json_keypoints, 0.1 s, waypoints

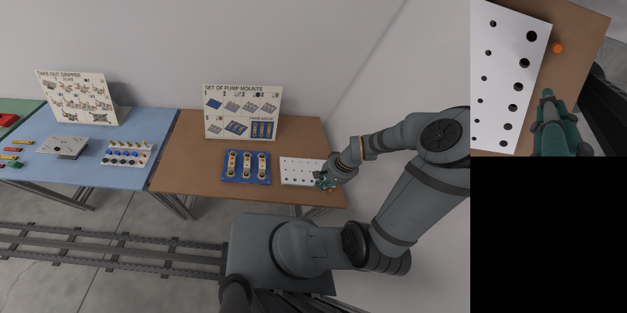R 329 -186 913, 1 -1 -100, -50 -86 1, 14. Base. Head 5 56. Camera 11 175 1586, 56 5 -83, 9 -100 0
{"arm": {"points": [328.5, -184.4, 1033.4, 337.9, -171.5, 913.3, 320.9, -200.6, 913.6]}, "base": [0.0, 0.0, 0.000], "head": [0.086, 0.977]}

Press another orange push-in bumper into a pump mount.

{"arm": {"points": [354.6, -114.4, 1042.1, 359.8, -105.6, 922.1, 349.8, -123.1, 922.1]}, "base": [0.0, -0.1, 0.000], "head": [0.076, 0.977]}
